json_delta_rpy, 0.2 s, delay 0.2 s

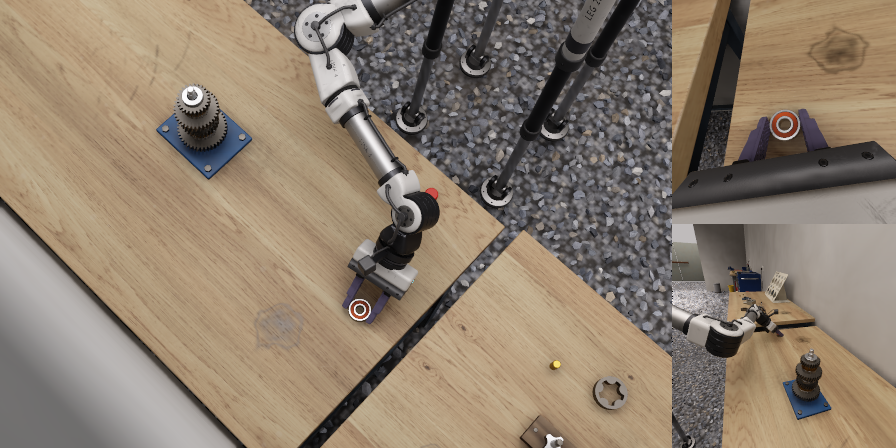R 820 212 18, 69 12 -71, 17 -99 0, 41. Base. Camera 1119 390 1528, -24 -20 -95, -69 72 2

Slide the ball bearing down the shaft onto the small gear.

{"arm": {"position": {"x": -1.7, "y": -13.5, "z": 21.0}, "grip": 0.28}}
